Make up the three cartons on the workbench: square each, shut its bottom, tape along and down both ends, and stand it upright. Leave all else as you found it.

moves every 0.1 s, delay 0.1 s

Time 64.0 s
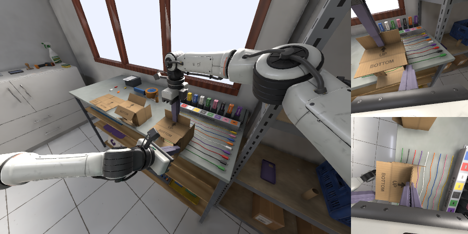C538 R499591360500600500556500583002e548517303 L500604328554560559574500432000e392556273 E493538

L493510527
L500512527
L509515523
L516516519
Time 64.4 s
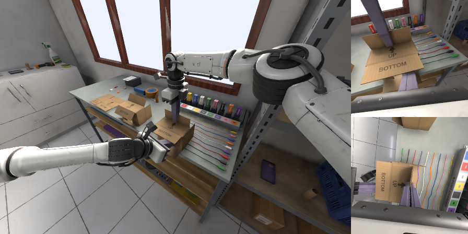C538 R500591360500600500556500583002e548517303 L499607339554560559574500433000e392554274 E493538

L524513512e523508514
L525512505
L518507501
hold
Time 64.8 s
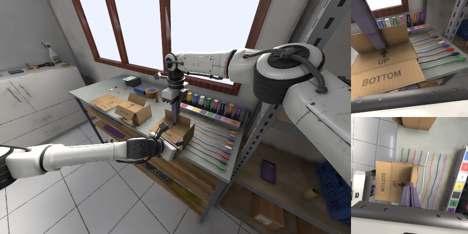C538 R500591360500600500556500583002e548517303 L507612343554560559574500433000e401557279 E493538

hold
hold
L484500491499501501500
L467499481498503502500
